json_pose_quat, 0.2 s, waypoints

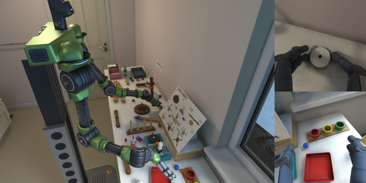R 478 -451 172, 73 -23 -64, -31 -95 0, 126, tips 0 -75 146, 12 74 147, -12 74 147. L 743 251 20, 70 24 -67, 23 -97 -11, 56, tips 0 37 146, 12 -36 147, -12 -36 147. Base. Camera 152 -980 996, 23 83 -51, 96 -28 -2
{"right": {"position": [0.478, -0.451, 0.172], "rotation": [0.063, 0.895, -0.142, 0.418], "gripper": 0.126, "thumb": [0.000, -0.075, 0.146], "index": [0.012, 0.074, 0.147], "middle": [-0.012, 0.074, 0.147]}, "left": {"position": [0.743, 0.251, 0.020], "rotation": [0.096, -0.910, -0.087, -0.394], "gripper": 0.056, "thumb": [0.000, 0.037, 0.146], "index": [0.012, -0.036, 0.147], "middle": [-0.012, -0.036, 0.147]}, "base": [0.000, 0.000, 0.000]}

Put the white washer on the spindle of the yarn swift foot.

{"left": {"gripper": 0.048, "thumb": [0.000, 0.032, 0.146], "index": [0.012, -0.031, 0.147], "middle": [-0.012, -0.031, 0.147]}}
